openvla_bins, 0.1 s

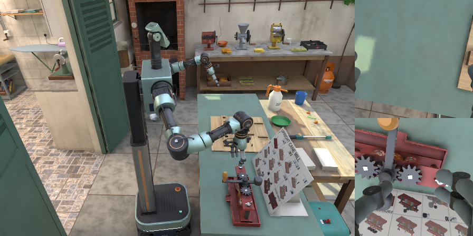R 307 209 1230, 3 85 53, -19 -51 84, 51, tips 0 -35 146, 12 33 147, -12 33 146. L 329 -313 2061, 47 72 50, 10 53 -84, 126, tips 0 75 145, 12 -74 147, -12 -74 147. Base. Camera 1100, -4 -85 -53

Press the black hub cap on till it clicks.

128 128 128 128 128 128 102 128 128 128 128 128 128 128 128 128 128 128 128 128 128 128 255 128 128 128 128 128 128 128 128 128 128 128 128
